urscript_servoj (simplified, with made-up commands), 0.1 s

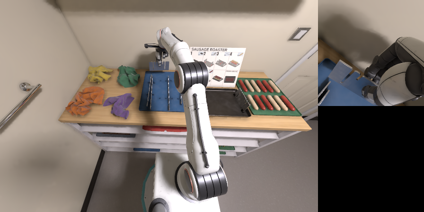R joints -14 46 54 -20 51 -3, 865 202 998, 0 0 -100, 99 11 0, 0, tips 21 56 176, 34 77 178, 8 76 178, -14 58 83, -30 58 75. Torso joints 477. Base. Head 3 53. Camera 17 161 1535, 60 3 -80, 5 -100 0
servoj([-0.2395, 0.7945, 0.9385, -0.3421, 0.8900, -0.0533])
rq_move(255)
set_thumb([0.021, 0.056, 0.176])
set_index([0.034, 0.077, 0.178])
set_middle([0.008, 0.076, 0.178])
set_ring([-0.014, 0.058, 0.083])
set_little([-0.030, 0.058, 0.075])
set_torso([0.477])
set_base([0.000, 0.000, 0.0000])
set_head([0.0515, 0.9262])

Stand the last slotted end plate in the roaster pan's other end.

servoj([-0.1783, 0.6775, 1.1288, -0.1310, 0.8106, -0.3378])
set_thumb([0.023, 0.070, 0.172])
set_index([0.032, 0.070, 0.175])
set_middle([0.008, 0.069, 0.174])
set_ring([-0.015, 0.059, 0.080])
set_little([-0.030, 0.059, 0.072])
